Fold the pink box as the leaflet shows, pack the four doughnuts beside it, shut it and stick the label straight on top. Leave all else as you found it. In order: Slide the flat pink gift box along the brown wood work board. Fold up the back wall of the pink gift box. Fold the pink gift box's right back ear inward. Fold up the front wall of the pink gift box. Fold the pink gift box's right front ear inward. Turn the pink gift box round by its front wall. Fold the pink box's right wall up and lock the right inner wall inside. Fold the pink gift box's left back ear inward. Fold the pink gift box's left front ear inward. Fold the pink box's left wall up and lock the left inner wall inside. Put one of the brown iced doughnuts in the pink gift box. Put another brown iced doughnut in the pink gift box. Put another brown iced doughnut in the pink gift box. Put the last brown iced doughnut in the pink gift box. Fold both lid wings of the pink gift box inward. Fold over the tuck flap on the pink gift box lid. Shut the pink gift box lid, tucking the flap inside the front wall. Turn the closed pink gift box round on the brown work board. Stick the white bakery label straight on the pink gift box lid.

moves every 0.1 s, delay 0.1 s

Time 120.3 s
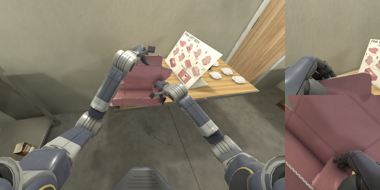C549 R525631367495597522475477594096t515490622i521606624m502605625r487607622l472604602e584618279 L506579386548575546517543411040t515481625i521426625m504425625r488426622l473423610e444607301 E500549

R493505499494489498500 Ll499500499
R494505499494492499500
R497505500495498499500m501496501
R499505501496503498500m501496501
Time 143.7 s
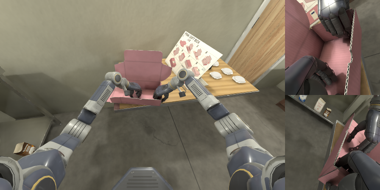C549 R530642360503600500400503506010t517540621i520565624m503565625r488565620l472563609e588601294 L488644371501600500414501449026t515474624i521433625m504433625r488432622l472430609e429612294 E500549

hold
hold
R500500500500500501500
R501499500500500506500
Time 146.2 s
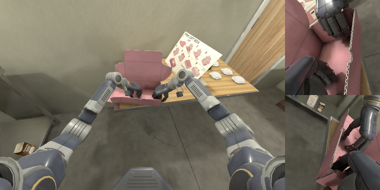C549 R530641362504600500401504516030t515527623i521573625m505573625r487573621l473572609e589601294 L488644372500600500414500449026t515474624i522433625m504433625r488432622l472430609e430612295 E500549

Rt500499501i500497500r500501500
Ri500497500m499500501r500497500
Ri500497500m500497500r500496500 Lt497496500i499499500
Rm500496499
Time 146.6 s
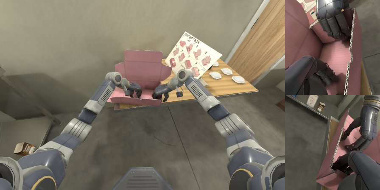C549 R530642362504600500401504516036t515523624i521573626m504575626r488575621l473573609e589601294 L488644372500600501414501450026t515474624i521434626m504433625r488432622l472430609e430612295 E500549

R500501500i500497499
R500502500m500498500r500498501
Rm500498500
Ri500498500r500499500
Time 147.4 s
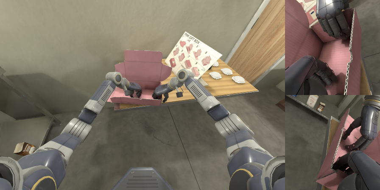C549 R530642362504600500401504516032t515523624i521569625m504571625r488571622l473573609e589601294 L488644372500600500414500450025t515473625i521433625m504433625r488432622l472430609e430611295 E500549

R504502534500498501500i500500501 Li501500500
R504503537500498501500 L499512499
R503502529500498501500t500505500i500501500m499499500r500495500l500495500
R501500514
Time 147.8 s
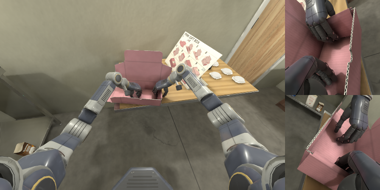C549 R531643375503600499401503513032t515523624i521570626m505571626r488571621l473573609e582595303 L488644372500600500414500449025t516473624i521433625m504433625r488432622l472430609e430611295 E500549

R500500503t500502500i500497500r500499500l500495500
Rt500502499i500494499m500498499r500499500l500498500
Rt500506498i500492499m500497499r500498499
Rt500507498m500497499r500498499l500497500
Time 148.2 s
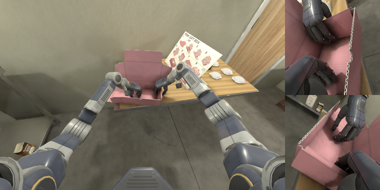C549 R531643377502600500401502512026t515528624i521568625m504569625r488569622l473568609e579593305 L488644372500600500414500449025t516473624i521433625m504433625r488432622l472430609e430612295 E500549

Rt500504499i500496499r500499500 Li500501500
Ri500496499 Lt495496499
Rt500501500i500496499m500498500l500498500
Rr500499500
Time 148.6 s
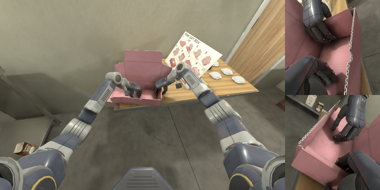C549 R531643377502600500401502513018t515533622i521565625m504567625r488567622l473565609e579593305 L488644372500600500414500449025t516473624i521433625m504433625r488432622l472430609e430611295 E500549

Rt500502500i500496499 Lt495496499
Rt500502500i500496499m500498500l500498500
Ri499496499r500499500
Rt500502500i499495499
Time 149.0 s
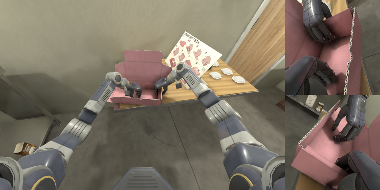C549 R531643377502600500401502513015t516534623i521564625m504565625r488566622l473563609e579593305 L488644372500600500414500449026t515474624i521433625m504433625r488432622l472430609e430612295 E500549

Lt494496499i499501500
Rt500502500m500498500r500499500l500498500
Rt500503500
Rt500503499i500496499 Li500501500
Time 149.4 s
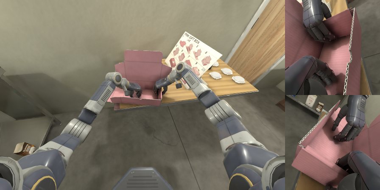C549 R531643377502600500401502513013t515535623i521562625m504564625r488565621l473562610e579593305 L488644371500600500414501449026t515474624i520433625m504433625r488432622l472430609e430612295 E500549

Rt500503499i500496499m500498499r500499500
Rt500503499 Li501501500
Rl500498499 L499512499t495495499
Rm500499500r500499500 L499505499500501499500t495505500i501490500m500491500r500491500l500491500
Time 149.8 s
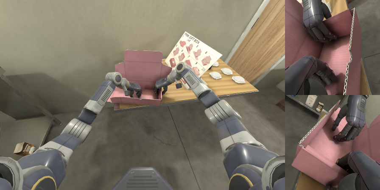C549 R531643377502600500401503513011t515536623i521561625m504563624r488564621l473561610e579593305 L488644371500600500414501449026t515474624i521433625m504433625r488432622l472430609e430612295 E500549

Rl500499500 L498493498501501498500t495514500i501481500m500485500r500485500l501488500
Ri500497500 L497476498502502496500t497518500i500479500
L498457497503502496500t502512500i500491500l501495500e491491505
Rt500504499r500499500 L500450494503501496500t504504500i500501500l500496500e492487508
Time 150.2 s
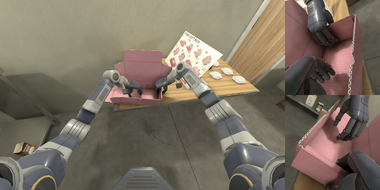C549 R531643377502600499401503513011t515536623i521560625m504562625r488564621l473561609e579593304 L488638370504600502413504451056t510487624i521414625m504419625r488418622l473419609e429611293 E500549

Ri500497499m500499500 L504450492502501496500t504500500i500504500l499497500
L514460487502502496500
Rm500498500 L528475480502502496500
Rt500504499 L538488475502501496500
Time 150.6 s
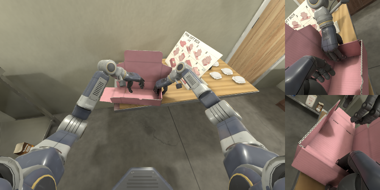C549 R532643377502600499401503513010t515536623i521560625m504562625r488563621l473561610e579593304 L492619366510599505412511453056t515489624i521417625m504418625r488418622l472415609e427607296 E500549

L542496473502501496500
Rt500505499l500499500 L543503474502502496500
L544509479502502496500
L539514486502502497500
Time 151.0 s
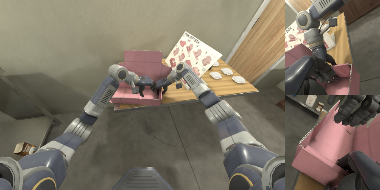C549 R531643377502600499401502513009t515536623i521560625m504561625r488563621l473560610e579593304 L511618356516598508412518456056t515489624i521417625m504418625r488418622l472415609e432612294 E500549

Ri500497500 L529516494502501497500e509506497
Rl500499499 L517513498501501497500
L506506499
Rt501505499i500497499m500498500l500499500
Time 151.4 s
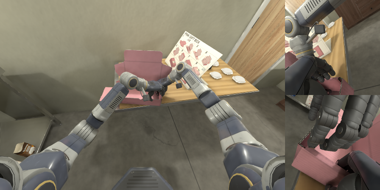C549 R531643377502600499401502513008t515537623i521559625m504561625r488563621l473560609e579593304 L522624353520598509412522458056t515489624i521417625m504418625r488418622l472415609e437614293 E500549

Rl500501500
Rt501504499
Rt500502500i500498500m500499500l500499500
Rt500501500i500499500l500501500
Rt500501500m501500500l500501500 L499499499
Rt500500499l500499500
Rl499500500
Rt500499500 L499499499
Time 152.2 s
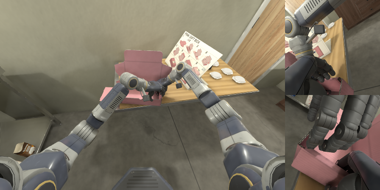C549 R531643377502600500401502513010t515535624i521559626m504560625r488563621l473560609e579593304 L522624353520598509412522458056t515489624i521417625m504418625r488418622l472415609e437614293 E500549

Rt500500501i500499500m499500500
R500500500t501505499i500498499 L500499501
R500500506i500496499m500499499l501499500 L502502508
R501499512t500503499m500498499 L503505515
R500499510t500501500i500498500m500499500 L502508511
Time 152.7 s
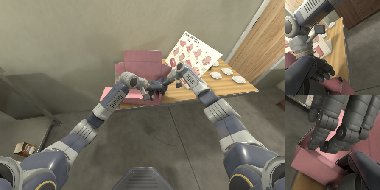C549 R531643379502600499401503513008t515536624i521558625m504560625r488563621l472561609e578592305 L522624356520598509412522458056t515489624i521417625m504418625r488418622l472415609e437614294 E500549

L501510504
Rt500501500 L500511499
Rt500501500 L499511499
L498513500499505502500m500499501
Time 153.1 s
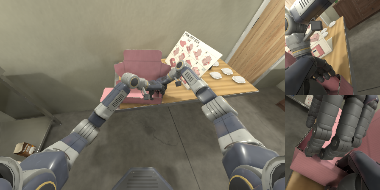C549 R532643381502600500401502513010t515534624i521558626m504560625r488563621l473560609e575590307 L523627359521597510412524458056t515489624i521417625m504418624r488418622l472415609e439614294 E500549

Rt501501500i500500499 L497515502498510504500
Rl499500500 L498514501498508504500m500498502
Rt501501500 Li499503500
Ri500500501 Lt497500500i499504500m500497503
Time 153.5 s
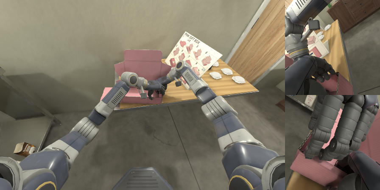C549 R532643381503600500401503513010t515534624i521558625m504560625r488563621l472560609e575590308 L522628360521597509409523466057t517489624i522414625m504420624r488418622l472415609e439612296 E500549

Rl501499500 L500513499497501504500i499505500
Ri500499500 Li499506500m500496503
Lt497500500
Li499507501m501494503
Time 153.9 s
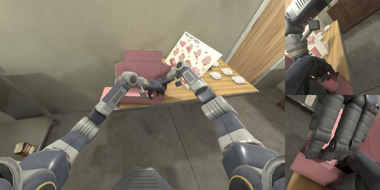C549 R532643381503600500401503513010t515533625i521558625m504560625r488563621l473560609e575590308 L522628360521597508409523467056t516488624i521415625m504421624r488418622l472415609e439612296 E500549

Lt497500501m501493503
R501500500 Li499508501m501492503
L500513498i499509500
R501500500 Lt498501500m501491503
Lt500496499i499503500m500500501r500505500l500505500
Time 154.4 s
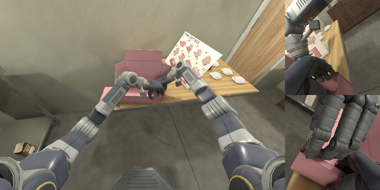C549 R532643381503600500401503513010t515533625i521558625m504560625r488563621l473560609e575590308 L522628360522597508409523466056t515488625i522415626m504421626r488418622l472415609e439612296 E500549

Lt501494499m500502500
Rt500501500 Lm500502499
R501499500500500499500 Li499503500
R501498499500499499500t500499500
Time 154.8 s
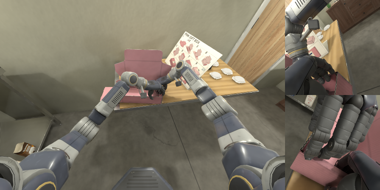C549 R532643381503600500401503513010t515534625i521558625m504560625r488563621l473560609e575590308 L523628360521597508409523467051t516484624i521412625m504424625r488422622l472420609e439612296 E500549

R501497499500499499500t500498500i500502500m500502500r500502500l500502500
R501497498500498499500t500496500i500503500m500503500r500503500l500503500 Lt499500500
R501497498500498498500t500495500i500504500m500505500r500505500l500504500 L499499498499500503500t499501500i500505500m500497501
R500497498500498498500t500492500i500509500m500507500r500508500l500509500 L499483498t499503500m500496501
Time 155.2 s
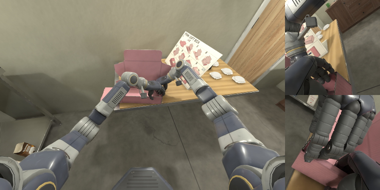C549 R532642380505600500401505510015t515531625i521561625m504562625r488565621l473562609e575589308 L522629360520598508408522466051t516484624i521410625m504425624r488422622l472420609e439612296 E500549

R500497498t500491500i500513500m500510500r500509500l500510500 L492471504499499503500t499498500i500507501m500498501
R501496498500499499500i499512499r500504500l500509500 L479469512498498505500t500494499i500507500m500502500
R501490496500499500500i499505500m500505500 L468477518497497506500t500492499i500506500
R500481495500498503500i500499500l499502500e506493500 L464483519497496506500t500492499i500506500m500503500
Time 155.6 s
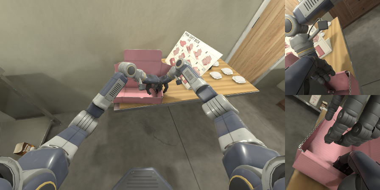C549 R533640380506600500401507508037t515522625i521574625m504574626r488573621l473573609e575588308 L516618363514599505408515464045t516481624i521419625m504424625r488422622l472420609e438606300 E500549

R501474495500499506500m501500499e510492499 L462489518498496506500t499501500i500501500m500500501
R501471495501499507500 L461493517498496506500t499506501i500502500m500498501
R501471495501499507500i500498500m500498500 L461496516498496506500e486485506
R500473495500499507500 L463497514498496505500
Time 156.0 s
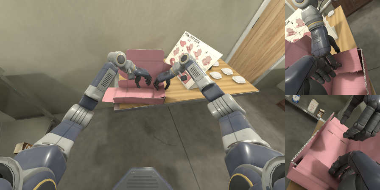C549 R533629378498600501400498506038t515520625i521573625m504574625r488572621l472574609e580586307 L499614371506600502409506458043t515481624i521422625m504424626r488422622l472420609e433600304 E500549

R499483496t500502499 L476498508498498503500
Rm500499500
hold
R500499499i500501500 L500499499
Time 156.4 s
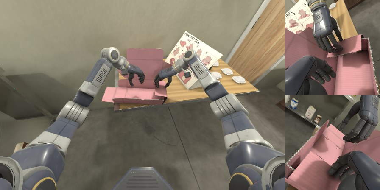C549 R533624377493600500400493506034t515522624i521571625m504572625r488572621l472574609e582585306 L491614374502600500410502456045t514483624i521423625m504423626r488422622l472420609e430596305 E500549

R500497498500500501500t500499501 L497499501500500501500
R499495497 L494499503500499502500
R499496497500500501500 L495499502
L498499500
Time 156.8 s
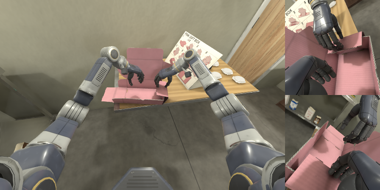C549 R532622377492600500400492506036t515521625i521572625m504572625r488572621l472574609e582585306 L490614375500600500411500455045t514483624i521423625m504423626r488422622l472420609e429595306 E500549

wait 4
R499499498 L501500498
hold
R499499498
hold
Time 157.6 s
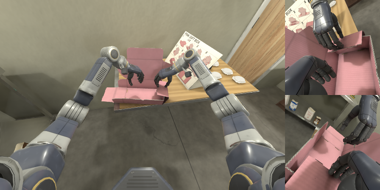C549 R532622377491600500401491505036t515521625i521572625m504572625r488572621l472574609e582585306 L490614375500600500411500455045t514483624i521423625m504423626r488422622l472420609e429595306 E500549

hold
L501517500t501497500i500503500m500503500r500503500l500504500
L502534501t501494500i500510500m500506500r500510500l500506500
L503542501i500505500r500505500l500506500
R500498499 L503541502t500495500i500505500m500506500r500505500l500506500
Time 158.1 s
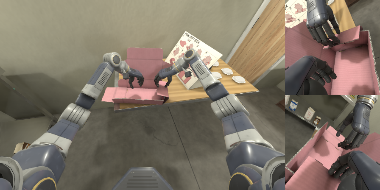C549 R532622377491600500401491506036t515521625i521572625m504572625r488572621l472574609e582586306 L490623376500600500411500455036t515479625i521429626m504427626r488429622l472425609e430598304 E500549

R500488498 L503541501t500496500i500503500m500505500r500503500l500505500
R501478498500501501500t500497500i500504500m500503500r500504500l500504500 L503540501t500499500i500501500m500501500
R507481494500507503500t500488500i500512500m500512500r500512500l500512500 L502535500t500490498i500506499m500503499
R513491490499514505500t500480500i500519500m500520500r500520500l501516499 L500527499t500498500i500501500m500501500
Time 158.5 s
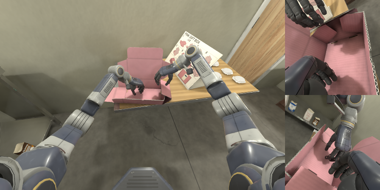C549 R533616376490600500401490507039t515520625i521574625m504574625r488575622l472577610e583584306 L492641376500600500411500455028t515475624i521432625m504432626r488432622l473430609e433605300 E500549

R517497488498518506500t500481500i500519500m500519500r500518500l501514498 L499515499t500491498i500505499m500504499
R516498488498518506500r500512500 L499510498t499502500i500498500m500499500
R515499490498518506500l499505498e520517476 Lt499502501i500497501m500499500
R515498490498518505500i500501500 Lt499503501i500497501
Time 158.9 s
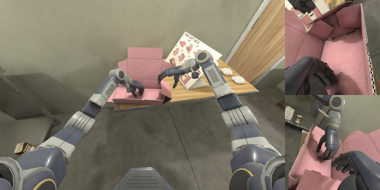C549 R539615372482598502407482533081t515499625i521595626m504595626r488595622l473593608e592592298 L492645378500600501411501455022t515472623i521435625m504434625r488432622l473430609e434606300 E500549

R514498489498518505500 Li500498501
R513499489498518506500 Lt500495500i500501500m500502500
R513500490498518506500l500502499 Lt500490498i500504499m500503499
R513501490498517506500
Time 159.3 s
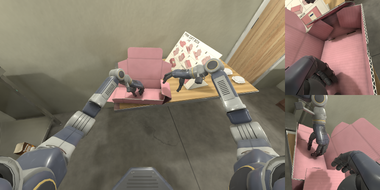C549 R545614368475597505422476557082t515499625i521596626m504595625r488596622l472595607e598600286 L492645378500600500411500455022t516472624i521436625m504434625r488432622l473430609e434606301 E500549

R512502490498517506500 Lt500493499i500502500
R512503490498518506500 Lt500496499i500499500m500499500
R511504490498518506500 Lt499498500i500497501m500499501
R511504490498518506500 Lt499499500
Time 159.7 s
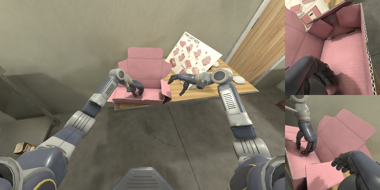C549 R550615363468594510442472577082t515499625i521596626m504595625r488596622l473595607e600609275 L492645378500600500411500455018t516470623i521439624m504435624r488432622l473430609e434606301 E500549

R510505491498517505500e496515476 Lt499500501i500496501m500499501
R508508491498517505500e494515477 Lt499500501
R506510492498518506500 Lt499501501
R504513493498518506500
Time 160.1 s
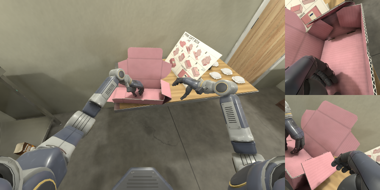C549 R554617360463591517468470590082t515499625i521596626m504595625r488596622l473595607e597616264 L492644378500600500411500455020t516471624i521436625m504435625r488432622l473430609e434606301 E500549

R499515494497517506500
R496516495498517505500 Li500498500m500499500
R493517497498518505500
R490517498498518506500 Lt499501500
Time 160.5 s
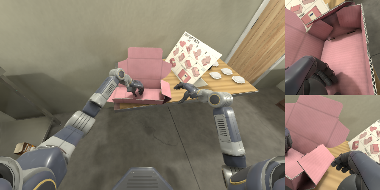C549 R554624357461589525495471596082t515499625i521596626m504595625r488596622l473595607e588625255 L492644378500600500411500455021t516471624i521435625m504435625r488432622l473430609e434606301 E500549

R488516499498518506500
R488516499498518505500
R489516499498517505500 Lt500498500i500500501
R490515500498516505500 Lt500494499i500502500m500501500
